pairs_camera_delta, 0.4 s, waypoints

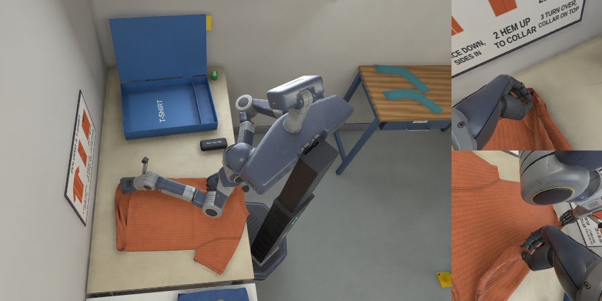R -46 188 1734, -12 31 94, -86 44 -25, 0, tips 17 46 121, 22 62 125, 4 60 125, -12 57 122, -27 59 109. L -474 166 1751, -13 22 97, 99 -1 14, 1, tips 16 -44 122, 22 -59 125, 4 -60 125, -12 -55 122, -28 -57 109. Base. Camera 2462, 10 -53 -84

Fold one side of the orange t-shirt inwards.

R: position x=-2 y=+45 z=+11 rotation rx=+0.3 ry=-0.1 rz=+0.1 grip=-1 thumb thumb_x=+1 thumb_y=+18 thumb_z=-9 index index_x=-1 index_y=-16 index_z=-6 middle middle_x=+1 middle_y=-6 middle_z=-2 ring ring_x=+0 ring_y=+2 ring_z=+0 little little_x=+0 little_y=+0 little_z=+0 | L: position x=+0 y=+20 z=+6 rotation rx=+3.5 ry=+0.0 rz=+0.4 grip=-1 thumb thumb_x=+3 thumb_y=-22 thumb_z=-11 index index_x=-2 index_y=+14 index_z=-6 middle middle_x=+0 middle_y=+8 middle_z=-3 ring ring_x=+0 ring_y=-1 ring_z=+0 little little_x=+0 little_y=+0 little_z=+0 | base forward=+0 left=+0 turn_left=+0.0
